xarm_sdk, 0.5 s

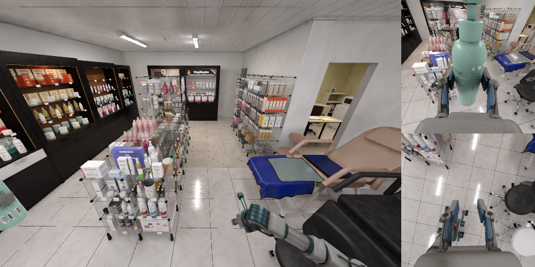R 491 -186 1217, 47 10 -88, 23 -97 1, 40. L 298 495 1618, 96 -22 -17, -22 -97 -1, 50. Base. Head 0 25. Camera 71 4 1893, 91 0 -42, 0 -100 0
right.set_servo_cartesian([491.3, -186.1, 1216.7, 179.6, -28.5, 13.5])
right.set_gripper_position(352)
left.set_servo_cartesian([298.4, 495.0, 1617.6, -178.0, -80.1, -14.8])
left.set_gripper_position(445)
base.move(0.0, 0.0, 0.0)
head.move(0.0, 25.0)

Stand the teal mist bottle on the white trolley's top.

right.set_servo_cartesian([493.4, -186.2, 1215.8, 179.7, -28.4, 13.4])
left.set_servo_cartesian([301.2, 494.7, 1617.6, -178.1, -80.0, -14.7])
left.set_gripper_position(360)
base.move(-31.3, 4.9, -0.1)
head.move(0.0, 25.1)
